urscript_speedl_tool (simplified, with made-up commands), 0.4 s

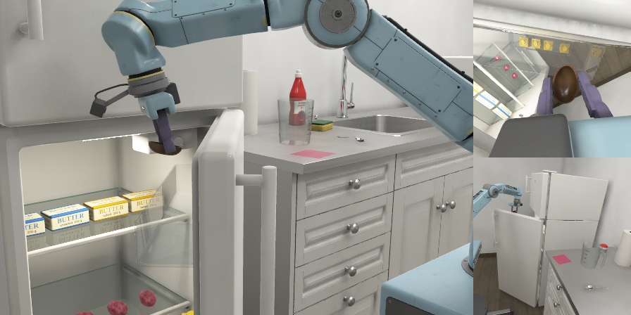R -124 159 904, 24 97 6, 31 -2 -95, 36. Base. Camera 309, 0 20 98, 100 0 0

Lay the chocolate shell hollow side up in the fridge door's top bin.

speedl(in_tool([-0.012, 0.010, 0.138, -0.13, -0.07, 0.54]), a=5)
rq_move(135)
set_base([0.000, 0.000, 0.000])
